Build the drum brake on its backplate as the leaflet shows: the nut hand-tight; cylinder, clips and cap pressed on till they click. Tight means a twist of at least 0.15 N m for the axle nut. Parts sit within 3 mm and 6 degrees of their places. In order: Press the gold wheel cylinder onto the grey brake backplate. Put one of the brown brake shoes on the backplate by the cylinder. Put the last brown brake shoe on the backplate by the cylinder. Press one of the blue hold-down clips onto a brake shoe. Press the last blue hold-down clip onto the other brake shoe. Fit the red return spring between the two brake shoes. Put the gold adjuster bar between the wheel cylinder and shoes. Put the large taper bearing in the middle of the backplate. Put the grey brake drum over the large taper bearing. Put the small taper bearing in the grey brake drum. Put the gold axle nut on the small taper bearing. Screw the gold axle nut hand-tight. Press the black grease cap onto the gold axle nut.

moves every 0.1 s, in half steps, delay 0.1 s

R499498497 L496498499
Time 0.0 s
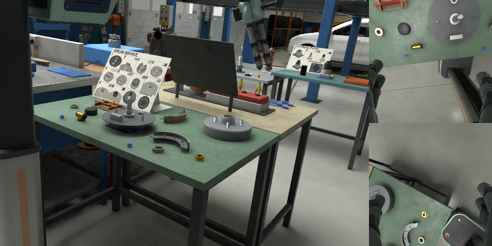C518 R552522481541590518488525404126t500425646i512574647m488574647e523440397 L411531597500600500569500427126t500575645i512426647m488426647e332469592

L499498497
L502500494499500497500
L508504490494498494500
L514508486490498492500e499508497
L519508481487498489500e499508497
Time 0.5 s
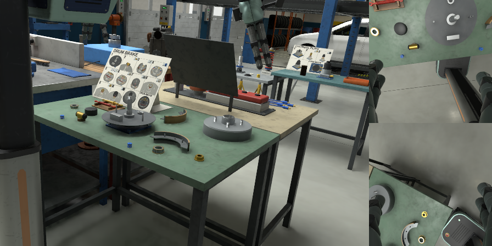C518 R552522481541590518488525404126t500425646i512574647m488574647e523440397 L413532596503600497569496428126t500575645i512426647m488426647e332471592

L525508477482496485500e496512499
L533510473478494479500e500520500
L540510470475492476500e499526497
L547508470473488473500e499530496
L553504470470486470500e496532494
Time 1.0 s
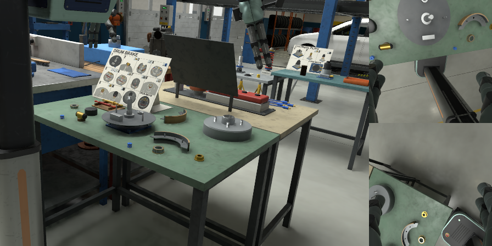C518 R552522481541590518488525404126t500425646i512574647m488574647e523439397 L422535589520596479570471435126t500575645i512426647m488426647e332475591

L559498472467482467500e496532492
L563494478464478464500e497536490
L564488487465474462500
L566484498463468461500
L566482513463462461500
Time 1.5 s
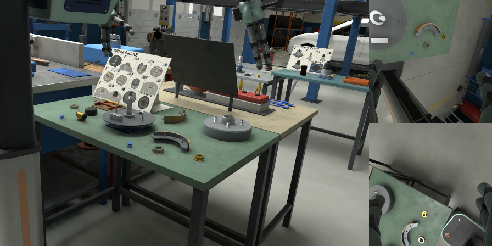C518 R552522481541590518488525404126t500425646i512574647m488574647e523440397 L440533583554574459565433464126t500575645i512426647m488426647e331483590

L560482528463456461500
L553484547460448462500
L543490569460442464500
L530498583461438467500
L515506588457434472500
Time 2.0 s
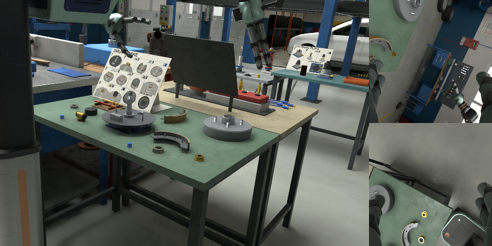C518 R552522481541590518488525404126t500425646i512574647m488574647e523440397 L455529596589536473542411518126t500575645i512426647m488426647e329495584

L508506579447432475500
L504498561435432473500
L499494544425436471500
L490500539417438470500
L481514536413440471500
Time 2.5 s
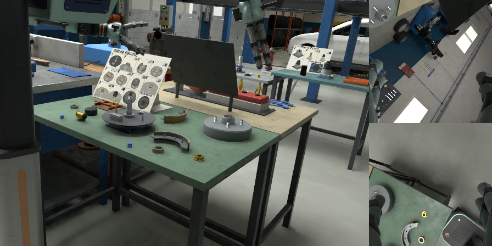C518 R552522481541590518488525404126t500425646i512574647m488574647e523440397 L457529615598511519492436577126t500575645i512426647m488426647e328508574

L469532533412440473500
L461550533413440475500
L453568530414440480500
L451586519414442486500
L453598500414446491500
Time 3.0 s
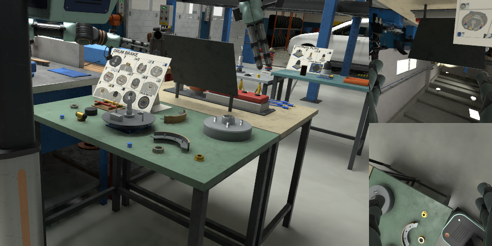C518 R552522481541590518488525404126t500425646i512574647m488574647e523440397 L447542625579523557439513578126t500575645i512426647m488426647e328520562

L455606482415452495500
L452610474419454501500
L442614479423452507500
L429614492428450510500
L420604497437448516500
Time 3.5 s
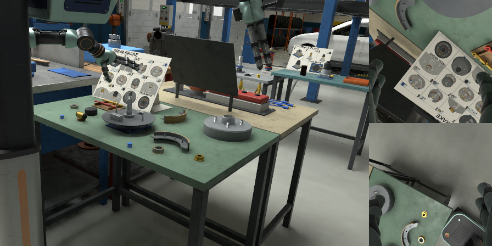C518 R552522481541590518488525404126t500425646i512574647m488574647e523440397 L435570621554563556417551523126t500575645i512426647m488426647e333528553

L417594496441448517500
L422580487447450517500
L425568479451452519500
L433554474455456518500
L439542470460460517500
